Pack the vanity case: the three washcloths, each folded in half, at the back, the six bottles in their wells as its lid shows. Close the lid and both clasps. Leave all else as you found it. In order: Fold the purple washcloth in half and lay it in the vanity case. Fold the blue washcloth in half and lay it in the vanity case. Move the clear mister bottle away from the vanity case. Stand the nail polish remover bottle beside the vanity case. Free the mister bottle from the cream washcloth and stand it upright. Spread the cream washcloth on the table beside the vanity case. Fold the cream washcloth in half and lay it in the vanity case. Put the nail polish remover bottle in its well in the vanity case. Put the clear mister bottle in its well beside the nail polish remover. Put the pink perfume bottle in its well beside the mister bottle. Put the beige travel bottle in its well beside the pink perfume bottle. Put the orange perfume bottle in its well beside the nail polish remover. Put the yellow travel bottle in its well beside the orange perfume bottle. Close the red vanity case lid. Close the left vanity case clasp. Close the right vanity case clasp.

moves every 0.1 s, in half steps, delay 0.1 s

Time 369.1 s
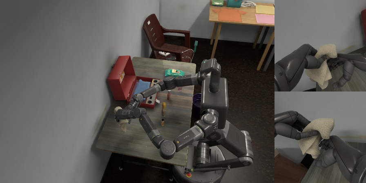C545 R464839513501542409400500499050t515514625i521579625m504580625r488580621l473581609e556818596 L457823513471592527593534485000t536447618i517439626m505454621r488450622l473448609e536800430

R502494495t500504500i500495500m500495500r500495500l500495500
R502494495t500504500i500496500m500495500r500495500l500495500
Rt500504500i500496500m500495500r500495500l500495500
Rt500504500i500496500m500495500r500495500l500495500
Rt500505500i500496500m500495500r500495500l500495500
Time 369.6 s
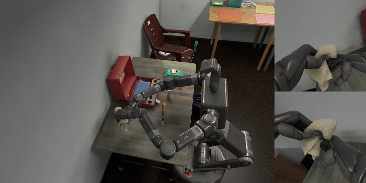C545 R464838511501542409400500499037t515520625i521572625m504571625r488572621l473573609e556817596 L457823512471592527593534485000t536447618i517439626m505454621r488450622l473448609e536800430

Rt500505500i500496500m500495500r500495500l500495500
Rt500505500i500496500m500495500r500495500l500495500
Rt500505500i500496500m500495500r500495500l500495500
Rt500505500i500496500m500494500r500495500l500495500
Rt500505500i500496500m500494500r500495500l500495500
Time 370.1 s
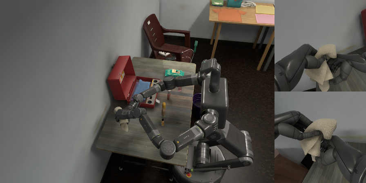C545 R464838511501542409400500499023t515527625i521566625m504563626r488564622l473565609e556817596 L457823512471592527593534485000t536447618i517439626m505454621r488450622l473448609e536800430

Rt500505500i500496500m500494500r500495500l500495500
Rt500505500i500496500m500494500r500495500l500495500
Rt500505500i500496500m500494500r500495500l500495500
Rt500506500i500495500m500494500r500495500l500495500
Rt500506500i500495500m500494500r500495500l500495500
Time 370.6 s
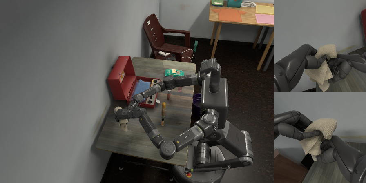C545 R464838511501542409400500499007t515534625i521560625m504554626r488556622l473557609e556817596 L457823512471592527593534485000t536447618i517439626m505454621r488450622l473448609e536800430

Rt500506500i500495500m500494500r500495500l500495500
Rt500507499i500494500m500495499r500495500l500495500
Rt500509499i500493500r500495500l500496500
Rt500505499i500492499l500497500
Ri500492498
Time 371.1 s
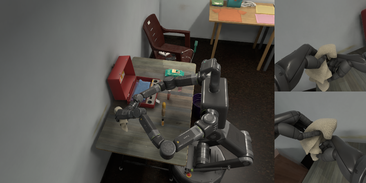C545 R464838511501542409400500499000t515537626i521556627m503549627r487548622l473550609e556817596 L457823512471592527593534485000t536447618i517439626m505454621r488450622l473448609e536800430

Rt502522492i499486495m501493496
Rt504539481i498479490m502489494
Rt506549471i497473486m502486492
hold
hold
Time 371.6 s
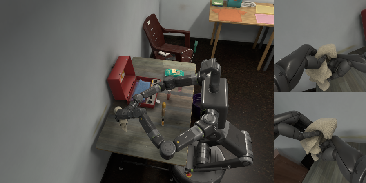C545 R464838511501542409400500499000t515539625i521555627m503546625r488547622l473549609e556817596 L457823512471592527593533485000t536447618i517439626m505454621r488450622l473448609e536800430

hold
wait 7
Lt490481489i503525490m500499500r499497501l499497501
Lt486505502i503507497m499485504r499486502l498486503
Lt481536507i504484500m499468505r499469501l498474502
Lt480544507i504476500m499464505r500468499l500473500
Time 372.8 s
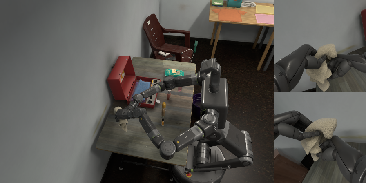C545 R464838511501542409400500499000t516540625i522555627m504547626r488547622l473549609e556817596 L457823512471592527593533485000t535450618i517438625m505447623r487440623l471439612e536800430

Lt480544502i503475499r501479498l501482498
Lt492522499i503485499m500487500l502488497
Lt499506499i502496499
Lt502498500i500501500
Lt502497501
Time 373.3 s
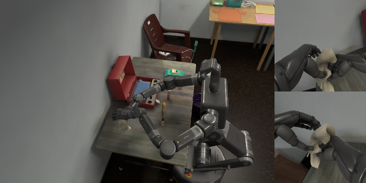C545 R464838511501542409400500499000t516540625i522555627m504547626r488547622l473549609e556818596 L457822512471592527593533485069t514496624i522412625m504413626r487413622l472412609e536800430

Ll500499500
Lt500499500
hold
hold
hold
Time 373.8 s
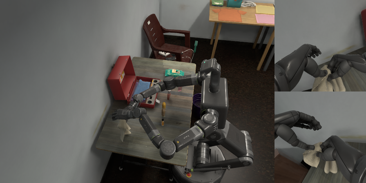C545 R464838511501542409400500499000t516540625i522555627m504547626r488547622l473549609e556818596 L457822513471592527593533485066t515493624i521413625m504413626r487413622l472410609e536800430

hold
hold
L503494501500502500500
R503496503 L502492499499502498500
R505496507 L502484493499500496500
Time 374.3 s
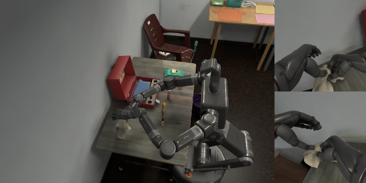C545 R464838511501542409400500499000t516540625i522555627m504547626r488547622l473549609e556817596 L457822513472592527593533485066t515493624i521413625m504413626r487413622l472410609e536800430

R506498511 L501478489497502492500
R506500513 L499470484499502490500
R507500514 L497462480497502486500
R508496516 L498460475497504484500
R507494521 L499460473497504484500
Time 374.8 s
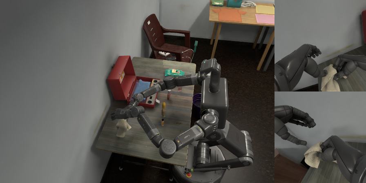C545 R465839514501542409400500499000t516540625i522555627m504547626r488547622l473549609e557818599 L456816508481595526596524483066t515493624i521413625m504413626r487413622l472410609e535795430

R508492523503502501500 L499464466499504485500
R510490522507502502500 L500472462507504489500
R512486523509504501500e498466532 L498478456510502492500
R513484525511506501500 L497484450512500492500
R513482525511504502500 L498486452512502492500
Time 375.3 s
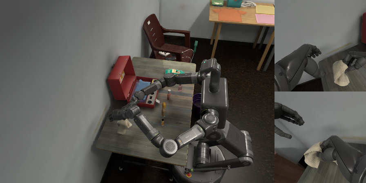C545 R466837520498547412400499502000t516540625i522555627m504547626r488547622l473549609e557812607 L456809498492595530597514480066t515493624i521413625m504413626r487413622l472410609e538792426

R514482527511504502500 L497488450512502492500
R513480525511504501500 L497490454512502492500
R513474525511504501500 L499496456512502492500
R512470523511506502500 L503502459514502493500
R512466521515508506500 L504506463515500495500e514506480
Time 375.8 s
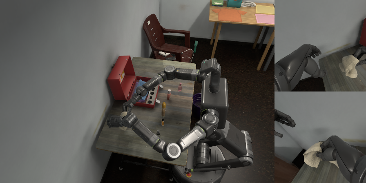C545 R469833526494555416400498505000t516540625i522555627m504547626r488547622l473549609e558803614 L455807487500592540598509480066t515493624i521413625m504413626r487413622l472410609e541793422

R513462519517508505500 L503510467515500495500
R514458516517508505500 L507516470515500495500
R512454517517510507500e503456509 L509522476518500496500
R512450515519510506500 L509526478518500496500
R511446513519510506500 L509528482518500496500
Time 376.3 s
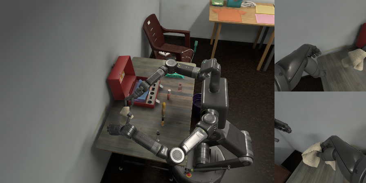C545 R471824531485566426401492513000t516540625i522555627m504547626r488547622l473549609e559791619 L456811478504585553598507481066t515493624i521413625m504413626r487413622l472410609e546797416

R511448513517510507500 L509530484518500496500
R510448511517510507500 L509530489516500497500
R510448509517510507500t506545472 L509530490514500497500
R508446506515508507500e501456489 L511530496514500497500
R508448506513508508500e503456490 L510532499513500495500
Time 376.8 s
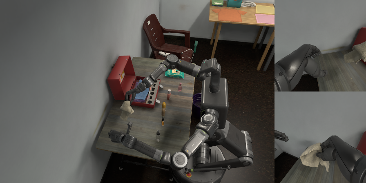C545 R472811535474576440404483520000t516540625i522555627m504547625r488547622l473549609e560780619 L458819474507575565598507482066t515493624i521413625m504413626r487413622l472410609e550802413

R506448504515508507500 L509532501513500495500
R505448502515508507500 L510530503514500497500
R505452502513508508500 L510528505512500498500
R504460501509506507500 L508522506509500497500
R503470503506506504500 L508516506506500498500
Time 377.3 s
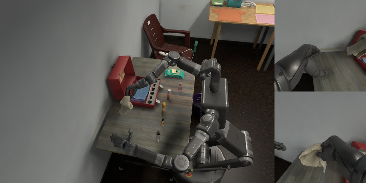C545 R473798536465580452407473524000t516541625i522555627m504547625r488547622l473549609e561770617 L460827475509566574598506483066t515493624i521413625m504413626r487413622l472410609e553808411

R503480503505504502500 L506510504504500499500
hold
R503494501
hold
hold
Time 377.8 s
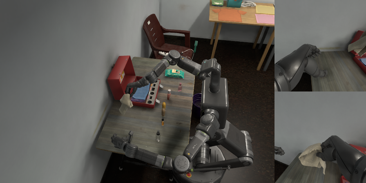C545 R473794536462581456408470526000t516541625i522555627m504547625r488547622l473549609e561767615 L460830475510564576598505483066t515493624i521413625m504413626r487413622l472410609e554809411

hold
hold
hold
hold
hold
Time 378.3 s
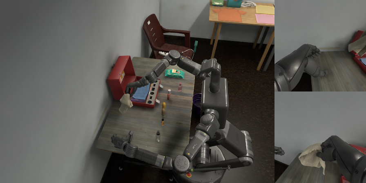C545 R473794536462581456408470526000t516541625i522555627m504547625r488547622l473549609e561767615 L460830475510564576598505483066t515493624i521413625m504413626r487413622l472410609e554809411

hold
hold
hold
L503498501
hold
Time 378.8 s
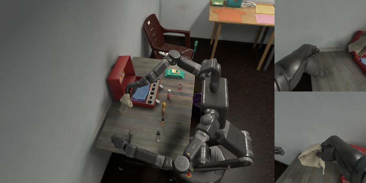C545 R473794536462581456408470526000t516541625i522555627m504547625r488547622l473549609e561767615 L460830475510564576598505483066t515493624i521413625m504413626r487413622l472410609e554809411

hold
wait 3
L504496505501496502500t500498500i500502500m500501499r500501500l500501500
L506494511503494501500t500494500i500506500m500505499r500505500l500505500
L508492518502488499500m500505500l500505500
L509490526502482499500t500495500i500505500m500505500r500505500l500505500
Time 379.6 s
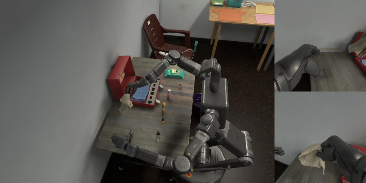C545 R473794536462581456408470526000t516541625i522555627m504547625r488547622l473549609e561767615 L461830477507563577599506486059t515490624i521417625m504416625r487416622l473414609e555809410

L512486536504476501500t500496500m500501500
L515484543506472500500t501486499i500507500m500503500
L516482547506470500500t500497500i500502500m500501500
L517482549508470499500t500503500i500499500
L517482549508468499500
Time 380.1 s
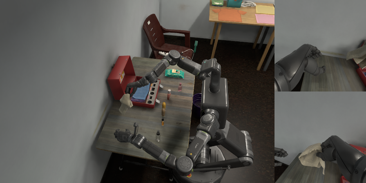C545 R473794536462581456408470526000t516541625i522555627m504547625r488547622l473549609e561767615 L463827487489560579599505510044t516481624i521423625m504420625r488419622l473418609e558805407

L518482551508468499500
L516480552509466501500
L513482550507466502500
L513482549506466500500
L513480550508468499500
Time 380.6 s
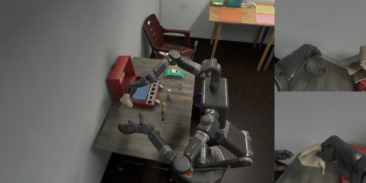C545 R473794536462581456408470526000t516541625i522555627m504547625r488547622l473549609e561767615 L466823500465555576592504539051t515486624i521421625m504420625r488419622l473418609e555810411

L511482551509468501500
L509486552507470502500
L503492550504476501500
L494500549504486499500
L485506548502494499500e471512550
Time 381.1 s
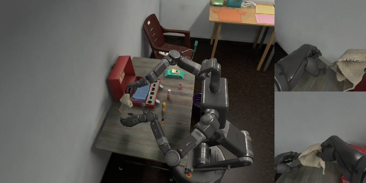C545 R473794536462581456408470526000t516541625i522555627m504547625r488547622l473549609e561767615 L466820514447550568579500562051t515486624i521421625m504420625r488419622l473418609e543820428

L480510545500498500500e473506545
L480510539
L484508533
L491504522
L496502514
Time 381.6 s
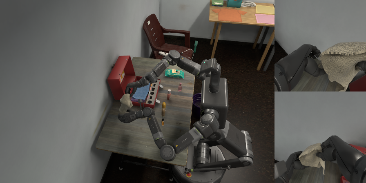C545 R473794536462581456408470526000t516541625i522555627m504547626r488547622l473549609e561767615 L461823523446550568578500562051t515486624i521421625m504420625r488419622l473418609e538821437

L500500506
hold
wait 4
L502498499
hold
hold
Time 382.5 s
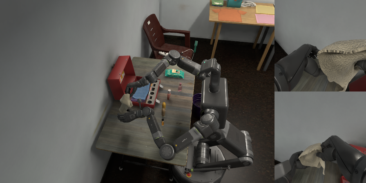C545 R473794536462581456408470526000t516541625i522555627m504547626r488547622l473549609e561767615 L461823523446550568578500562051t515486624i521421625m504420625r488419622l473418609e538822438

hold
Lt500495500i500505500m500505500r500505500l500505500
hold
Li500505500m500504500r500505500l500505500
Lt500496500i500504500m500504500r500506500l500505500
Li500504500m500504500r500506500l500505500
Lt500497500i500504500m500504500r500506500l500505500
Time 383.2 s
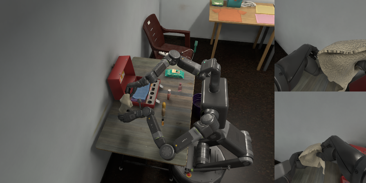C545 R473794536462581456408470526000t516541625i522555627m504547626r488547622l473549609e561767615 L461823523446550568578500562040t515481624i521427625m504425625r488426622l472424609e538822438

Lt500497500i500504500m500504500r500506500l500505500
Lt500497500i500504500m500504500r500506500l500505500
Lt499496500i500504500m500504500r500506500l500505500
Lt499496500i500504500m500504500r500506500l500505500
Lt500496500i500504500m500504500r500506500l500505500
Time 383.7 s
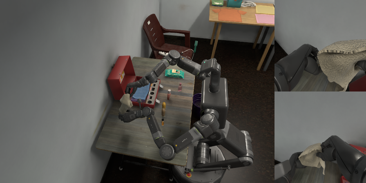C545 R473794536462581456408470526000t516541625i522555627m504547626r488547622l473549609e561767615 L461823523446550568578500562028t515476624i521433625m504432625r488436622l472433609e538822438

Lt500496500i500504500m500504500r500506500l500505500
Lt500496500i500504500m500504500r500506500l500505500
Lt500496500i500504500m500504500r500506500l500505500
Lt500496500i500504500m500504500r500505499l500505500
Lt500495500i500505500m500504500l500506500
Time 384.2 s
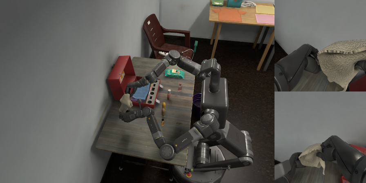C545 R473794536462581456408470526000t516541625i522555627m504547626r488547622l473549609e561767615 L461823523446550568578500562016t515470624i521440625m504438625r487446622l472441609e538822438

Lt500495500i500505500m500504500r500502500
Lt500495500i500505500m500504500
Lt500495500i500505500m500504500r500502500l500502500
Lt500495500i500505500m500505500r500504500l500505500
Lt500494500i500506499m500505500
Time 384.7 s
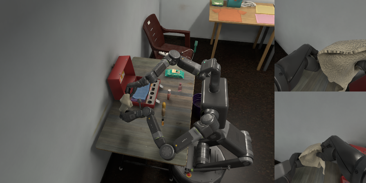C545 R473794536462581456408470526000t516541625i522555627m504547626r488547622l473549609e561767615 L461823523446550568578500562002t515463625i521446626m504445625r487450622l472447609e538822438

Lt500493500i500507498m500505500
Lt500494499m500505500
Lt501487496i499508497m500503498
Lt503470487i498517493m500508495
Lt506456476i497525488m501511493
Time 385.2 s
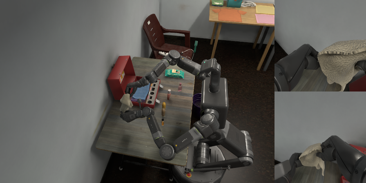C545 R473794536462581456408470526000t516541625i522555627m504547626r488547622l473549609e561767615 L461823523446550568578500562000t515463626i521448626m504449626r487453622l472451609e538822438

Lt507453472i497528486m501513493
hold
hold
hold
hold
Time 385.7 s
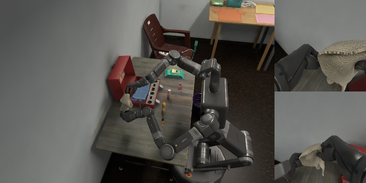C545 R473794536462581456408470526000t516541625i522555627m504547626r488547622l473549609e561767615 L461823523446550568578500562000t515461625i522450626m509449626r487453622l472451609e538822438

hold
hold
hold
hold
hold
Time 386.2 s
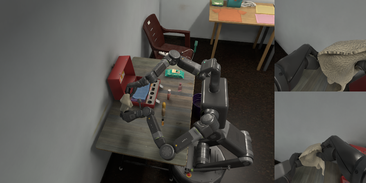C545 R473794536462581456408470526000t516541625i522555627m504547626r488547622l473549609e561767615 L461823523446550568578500562000t515461625i522450626m508449626r487453622l472451609e538822438

hold
hold
hold
hold
hold
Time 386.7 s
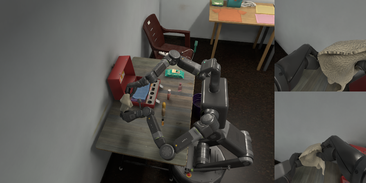C545 R473794536462581456408470526000t516541625i522555627m504547626r488547622l473549609e561767615 L461823523446550568578500562000t515461625i522450626m508449626r487453622l472451609e538822438

hold
hold
hold
hold
hold
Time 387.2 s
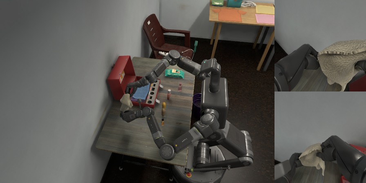C545 R473794536462581456408470526000t516541625i522555627m504547626r488547622l473549609e561767615 L461823523446550568578500562000t515461625i522450626m508449626r487453622l472451609e538822438

Rm500494495r500504500l499503500
Rm500509500r501509500l499507500
Rr502509500l495516503
Rm502509500r501511501l496516503
Rm501509499r500512502l498517501
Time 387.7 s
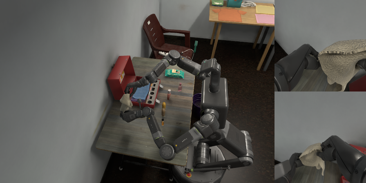C545 R473794536462581456408470526000t516544624i522557627m504554625r489555622l471557611e561767615 L461823523446550568578500562000t515461625i522449626m508449626r487453622l472451609e538822438

Rm500510500r500513502l499517499
Rm500512501r500513501l501517498
Rm500513502r500513500l503515497
Rm500513501r499513500l505511497
Rm500513500r499513499l503507498
